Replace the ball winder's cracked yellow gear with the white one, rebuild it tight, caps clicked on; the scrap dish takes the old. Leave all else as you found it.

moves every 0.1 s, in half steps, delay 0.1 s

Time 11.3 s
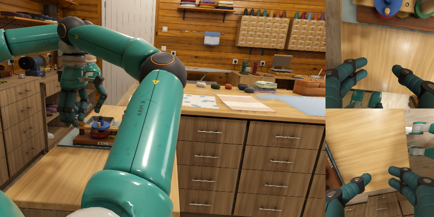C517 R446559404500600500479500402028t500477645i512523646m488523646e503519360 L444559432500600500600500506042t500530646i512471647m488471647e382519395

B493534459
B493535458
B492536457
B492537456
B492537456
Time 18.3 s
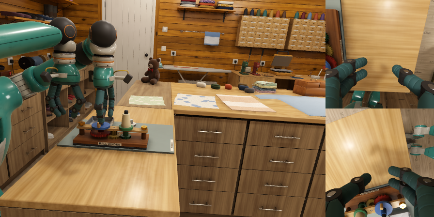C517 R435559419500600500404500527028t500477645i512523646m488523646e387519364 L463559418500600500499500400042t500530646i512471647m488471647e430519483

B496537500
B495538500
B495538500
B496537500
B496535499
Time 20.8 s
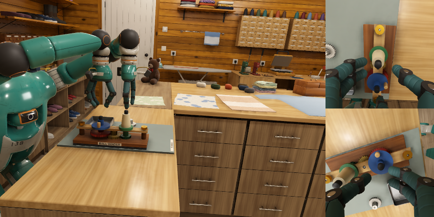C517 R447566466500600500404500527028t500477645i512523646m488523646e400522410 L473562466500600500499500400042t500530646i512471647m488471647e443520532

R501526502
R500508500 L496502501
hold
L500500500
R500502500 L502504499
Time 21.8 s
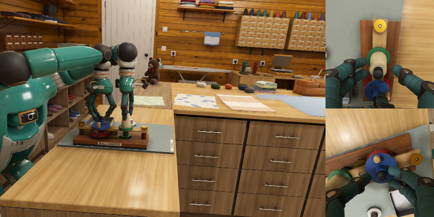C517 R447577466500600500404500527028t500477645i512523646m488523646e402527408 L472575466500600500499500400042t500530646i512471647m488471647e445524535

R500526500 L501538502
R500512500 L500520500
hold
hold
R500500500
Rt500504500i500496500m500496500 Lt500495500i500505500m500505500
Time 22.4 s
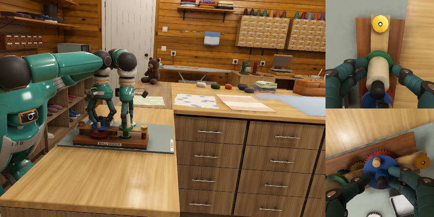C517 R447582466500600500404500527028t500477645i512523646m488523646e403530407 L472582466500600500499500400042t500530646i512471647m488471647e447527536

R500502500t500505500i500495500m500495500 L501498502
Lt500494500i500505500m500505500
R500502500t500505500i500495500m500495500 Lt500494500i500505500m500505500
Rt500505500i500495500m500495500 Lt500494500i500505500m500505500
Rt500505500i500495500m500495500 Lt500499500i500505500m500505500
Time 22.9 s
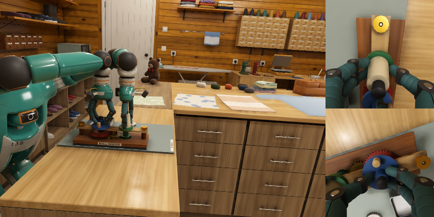C517 R447582466500600500404500527017t500483645i512517647m488517647e403530407 L472581466500600500499500400030t500524646i512477647m488476647e447527536

Rt500505500i500495500m500499500 Lt500498499i500501499m500502499
Rt500508497i500494498m500494498 Lt500480492i500514495m500515495
Rt500525486i500480491m500480491 Lt500463480i500526488m500527488
Rt500538473i500468482m500468482 Lt500455469i500535482m500536481
R500502500t500535475i500470483m500470484 Lt500457470
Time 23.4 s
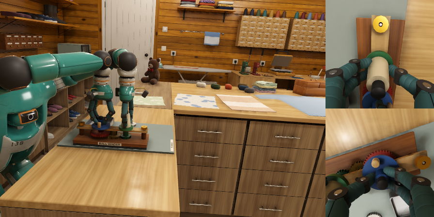C517 R447582466500600500404500527009t500487645i512514646m488514646e403530407 L472581466500600500499500400025t500521645i512480646m488478646e447527536

R498508501t500535476i500469483m500470484 Lt500461476i500531486m500533485
R498514501t500535476i500469483 L501498502t500465480i500528488m500531486
R500514500t500537473i500467481m500468482 L501494502t500462476i500531485m500534484
Rt500539471i500465480m500466481 L501490502t500458472i500534483m500537481
L501488502
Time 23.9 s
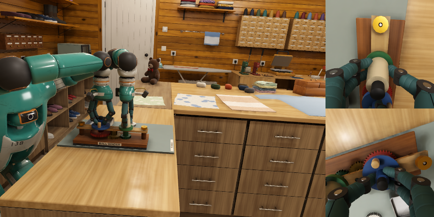C517 R447583466500600500404500528008t500488644i512513646m488513646e403530406 L472581466500600500499500400024t500520644i512480646m488478646e447527536

L500484500
L500480500
L499484503t500460474i500532484m500536482
L501494502t500464480i500528488m500532486
Lt500465480i500527488m500531486
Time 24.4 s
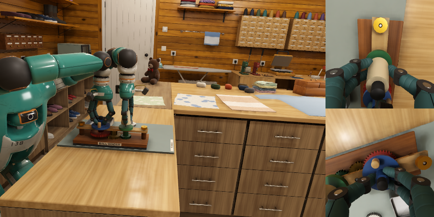C517 R447583466500600500404500528008t500488644i512513646m488513646e403531406 L472579466500600500499500400023t500520644i512480646m488478646e446526536

Lt500462477i500530486m500534484
Lt500458472i500534483m500537481
hold
hold
hold
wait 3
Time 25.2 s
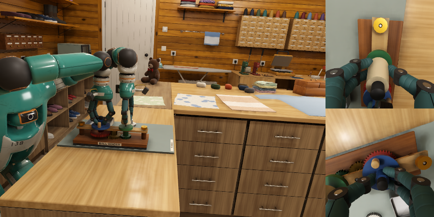C517 R447583466500600500404500527008t500488644i512513646m488513646e403531406 L472578466500600500499500400023t500520644i512481646m488478646e446526536

hold
hold
hold
hold
hold
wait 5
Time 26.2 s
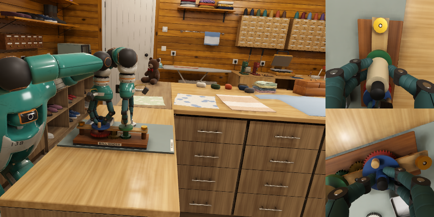C517 R447583466500600500404500527008t500488644i512513646m488513646e403531407 L472578466500600500499500400023t500520644i512481646m488478646e446526536

hold
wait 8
Lt500459473m500538480
L500496500t500460475i500532484m500535482
L500474500t500465480i500528487m500531485
L500448500t500470485i500523490m500527488e487474493
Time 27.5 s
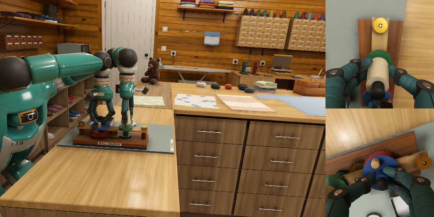C517 R447583466500600500404500527008t500488644i512513646m488513646e403531407 L472578466500600500499500400023t500520644i512481646m488478646e446526536

L500434500t500475489i500519493m500523491e484468490
L499434504t500481493i500514495m500518493
L502446520t500487496i500510497m500514495
L508468537t500490497i500507498m500511496
L512510551t500490497i500506498
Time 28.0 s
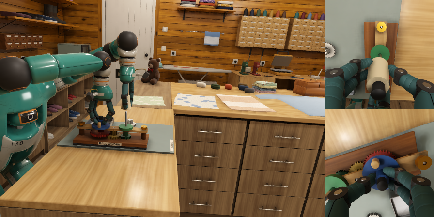C517 R447583466500600500404500527008t500488644i512513646m488513646e403531407 L472563468500600500499500400025t500521645i512480646m488478646e443520535

Rt500538472i500465479m500466480 L512552559t500490497m500510497
L513574561i500505498
L510578560t500490497
L510576560i500505499m500509497
L512576559t500491497e499526557
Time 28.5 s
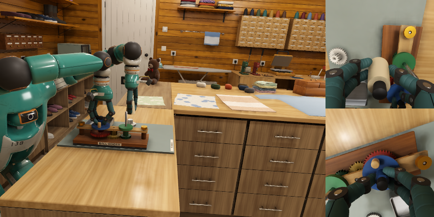C517 R447583466500600500404500527008t500488644i512513646m488513646e403531406 L474575484500600500499500400026t500522645i512480646m488478646e445525551

L512576553e497524549
L509574541e498524539
L505562523
L502546508
L500532500
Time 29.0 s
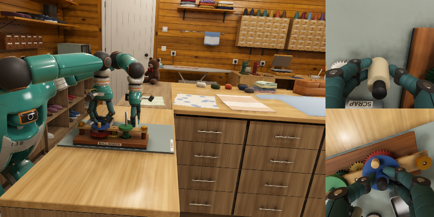C517 R447583466500600500404500527008t500488644i512513646m488513646e403531406 L476594496500600500499500400026t500522645i512479646m488478646e444532563

L500522500
L502512499
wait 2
L502502499t500495499i500503499m500505499
Lt500501500i500501500m500501500
L502500499t500502500i500498500m500499500
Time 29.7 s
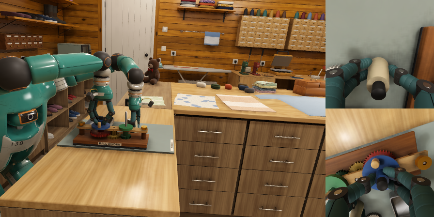C517 R447583466500600500404500527008t500488644i512513646m488513646e403531406 L476599496500600500499500400026t500522645i512479646m488477646e445534563

L502496499t500503500i500497500m500497500
L501474497t500503500i500496500m500496500
L500450500t500506500i500493500m500494500
L500434500m500496500
L501428497t500504500
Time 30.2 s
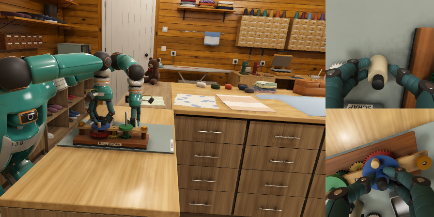C517 R447583466500600500404500527008t500488644i512513646m488513646e403531406 L476593496500600500499500400035t500526646i512475646m488473646e444532563

L500422487t500502500
L497422476e495466470
L492428456
L491440440
L489452426
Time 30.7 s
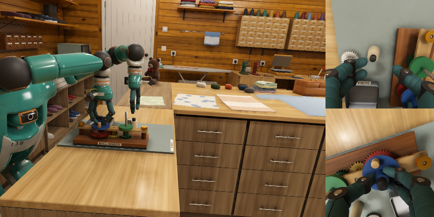C517 R447583466500600500404500527008t500488644i512513646m488513646e403531407 L476573491500600500499500400042t500530646i512471646m488471646e443525557

L487460420
L487466420
L489474426
L492502448
L496526474
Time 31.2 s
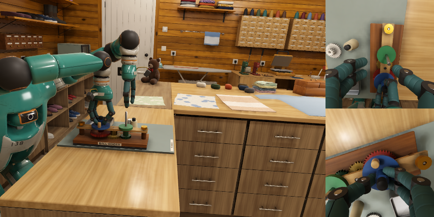C517 R447583466500600500404500527008t500488644i512513646m488513646e403531407 L472562470500600500499500400042t500530646i512471646m488471646e443520537

L501524491
L501510497
hold
hold
hold
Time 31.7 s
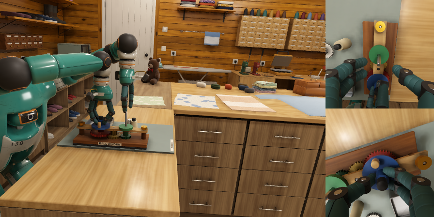C517 R447583466500600500404500527008t500488644i512513646m488513646e403531406 L472566467500600500499500400042t500530646i512471646m488471646e444522534

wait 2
L504502501
Le497494499
L502502499
R499514498
hold
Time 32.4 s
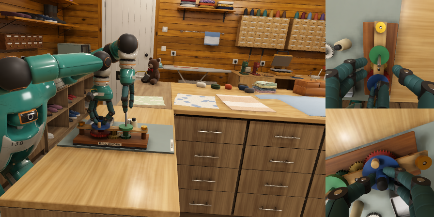C517 R447583466500600500404500527008t500488644i512513646m488513646e403531406 L472566467500600500499500400042t500530646i512471646m488471646e444521534

L502510499t500491500i500508500m500508500
L500528500t500495499i500503500m500503500
L501540502t500480493i500515496m500515496
L501544502t500495500i500505500m500505500
L500544500
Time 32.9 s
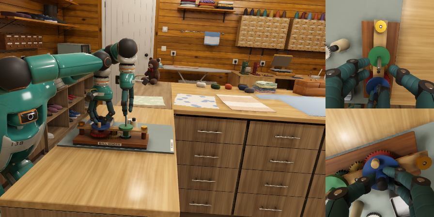C517 R447583466500600501404500527008t500488644i512513646m488513645e403531406 L472571467500600500499500400028t500522644i512477646m488476646e445523535

L502540499t500503503i500501502m500501502
L502534499t500486495i500511497m500511497
L500528500t500500501i500502500m500502500
R499508498 L500524500t500502501
R499500498t500538473i500464478 L502524499t500508503
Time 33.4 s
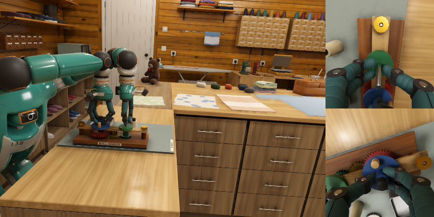C517 R447583466500600501404500527008t500488644i512513646m488513645e403531406 L472581467500600500499500400008t500512643i512487645m488486645e447527537

R500494500 L502520499
R500492500 Li500498501
R500488500 L500514500m500498501
R500486500
R500482500 Lt500504501i500497501m500497501
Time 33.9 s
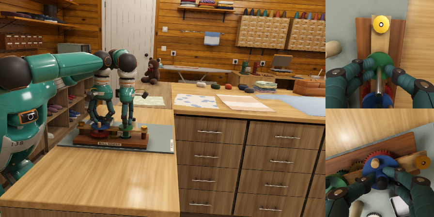C517 R447582466499600500404499527008t500488644i512513646m488513646e403530407 L472583467500600499499499400016t500517645i512484646m488484646e447528537

R502478499 Lm500497502
R501490497 Lt500505502i500496502
R502500499 Lm500496502
Lt500505502
Li500496502m500496502
Li500496502m500496502
hold
Li500495502m500495502
hold
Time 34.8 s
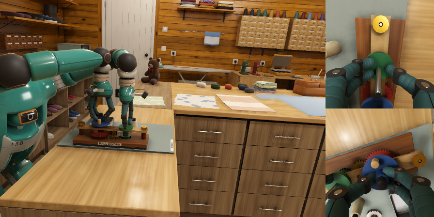C517 R447579466500600500404500527008t500488644i512513646m488513646e402529407 L472582466501600499499499400020t500520646i512483647m488483646e447528537

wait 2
Lm500495502
hold
R502482499t500534477i500468481m500470483 Li500494501
R502448499t500530482i500472484m500474486 Lm500494502
R502432487t500525487i500476488m500478490 L501498502
R501442464t500519491i500480491m500482492 L501466502
R499480444t500515494i500484493m500486494 L500432500t500501500i500500501
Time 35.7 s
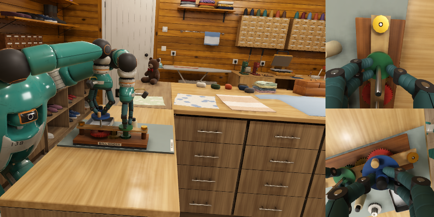C517 R447570465500600500404500527008t500488644i512513646m488513646e401525408 L472582467500600500499500400024t500521646i512479647m488481647e447528537

R497526430t500514494i500485493m500487495 L497410499t500498499i500503499m500502499e481460487
R496560422t500513494i500486494m500489495 L500422515t500497499i500504499m500504498e483464499
R498572421t500513495i500487495m500490496 L507452542e491480530
R500576433t500512495i500488495 L512494565m500503499e499498557
R498582448 L514530577i500501500
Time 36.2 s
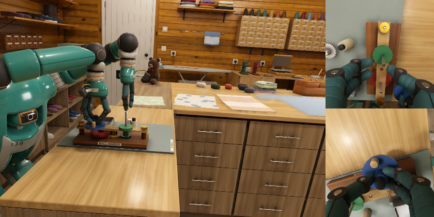C517 R447577446500600500404500527010t500486645i512513646m488513646e396530393 L472564471500600500499500400022t500520646i512481647m488481647e443520538

R498582467t500512495i500489495m500491497 L515554581
R500572485 L513560580
R501556497e503518495 L512554570
R501538502i500489496m500491497e501510497 L509542556
R500522500 L505526536
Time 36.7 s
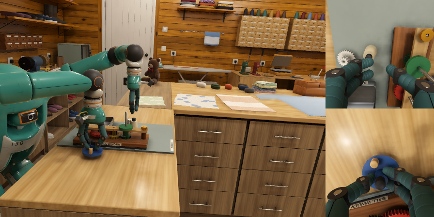C517 R447597438500600500404500527010t500486645i512513646m488513646e395539385 L476576492500600500499500400021t500520646i512482647m488482646e443526558

Ri500490496 L501512516
Rt500511496
hold
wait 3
L501498497
hold
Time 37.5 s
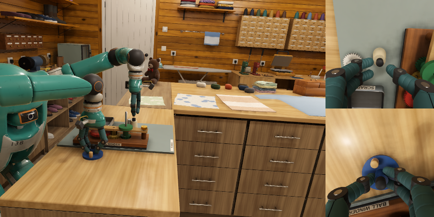C517 R447600438500600500404500527010t500486645i512513646m488513646e395540385 L476580497500600500499500400021t500520646i512482647m488482646e443528563

L499500498
hold
hold
R500504500t500508497i500492497m500494498 L500508500
R500506500t500503499i500497499m500498499 L500514500
Rt500499500i500501500m500501500 L500518500
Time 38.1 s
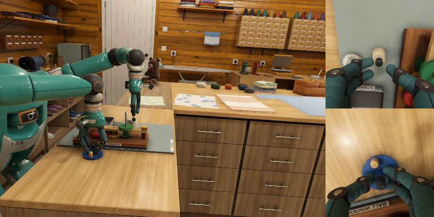C517 R447600438500600500404500527010t500486645i512513646m488513646e395540385 L476580496500600500499500400021t500520646i512482647m488482646e443528563

R500502500t500498500i500502500m500502500 L499520498
R500490500t500497500i500503500m500503500 L500518500
R500476500t500496500i500504500m500504500 L500514500
R500470500t500492500i500508500m500508500 L500512500
R500474500t500494500i500506500m500506500 L500510500
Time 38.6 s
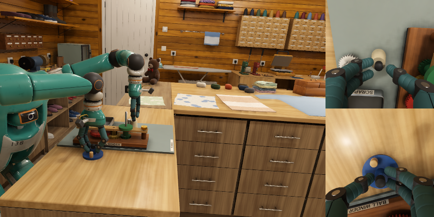C517 R447599438500600500404500527016t500483646i512516646m488516646e395539385 L476584496500600500499500400021t500520646i512482647m488482646e443529563

R500486500 L500506500
hold
hold
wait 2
R502500499t500505500i500497500m500497500 L500502500t500496500i500504500m500504500
R503502497i500496500m500496500 L500504500t500495500i500505500
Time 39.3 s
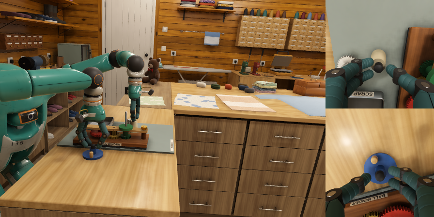C517 R447594438500600500404500527029t500476646i512522646m488522646e395537385 L476586496500600500499500400021t500520646i512482647m488482646e444530563

Rt500505500m500496500 Lt500495500i500505500m500505500
Rt500505500i500496500m500496500 Lt500495500i500505500m500505500
Rt500505500i500496500m500496500 Lt500495500i500505500m500505500
Rt500505500i500496500m500496500 Lt500495500i500505500m500505500
Rt500505500i500496500m500496500 Lt500500499i500506500m500499500
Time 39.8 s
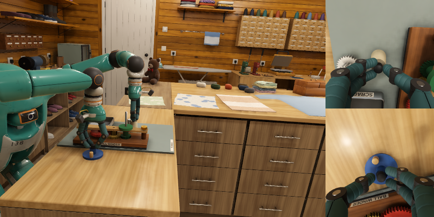C517 R447594438500600500404500527015t500485646i512517646m488517646e395537385 L476587496500600500499500400008t500513646i512488647m488488647e444530563

Rt500505500i500496500m500496500 Lt500497498i500502499m500503499
Rt500505500i500496500m500496500 L500498500t500493497i500504498m500505498
Rt500500499i500496500m500501500 L500492500t500492497m500506498
Rt500499499i500496500m500501500 L502480499
Rt500504498i500499499m500497499 L506474500
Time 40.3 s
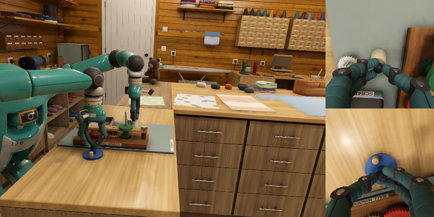C517 R447594438500600500404500527008t500488646i512512647m488515647e395537385 L476585496500600500499500400006t500512645i512490647m488488647e444530563

R500498500t500509497i500498498m500494498 L523484499m500506498
R500492500t500508498i500499499m500495499 L540500500
R496476495i500497499 L548518499
R488464487i500496499m500494498 L548532499e512514477
R471482469 L535542499e510516484
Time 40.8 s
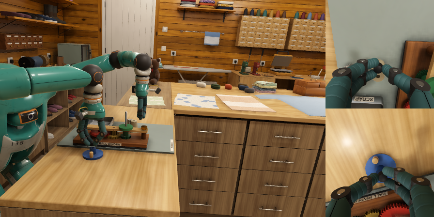C517 R446591437500600500404500527006t500490645i512513646m488515647e394536385 L485585496500600500499500400006t500512645i512490647m488488647e445531560

R455508451 L523546499e508516491
R455530449 L510544499
R462542460 L504538499
R478542478 L500530500
R494538494 L500522500
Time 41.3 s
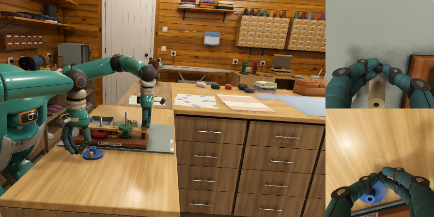C517 R436596426500600500404500527006t500490645i512512646m488514647e385537374 L489596496500600500499500400006t500512645i512490647m488488647e447535557

R500530500 L501516502
R500524500 L500514500
R500512500
hold
L500502500
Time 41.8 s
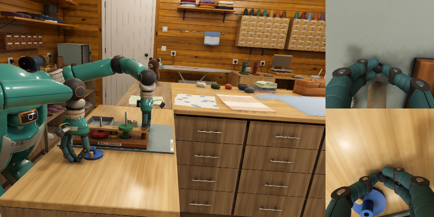C517 R436602426500600500404500527006t500490645i512512646m488514647e385541372 L489600496500600500499500400006t500512645i512490647m488488647e448536558

hold
hold
Lt500494498m500507497
R500502500t500503499i500499500m500497499 Lt500497499i500502499m500504498
Rt500501500i500499500m500499500 L500504500t500500499i500501500m500500501
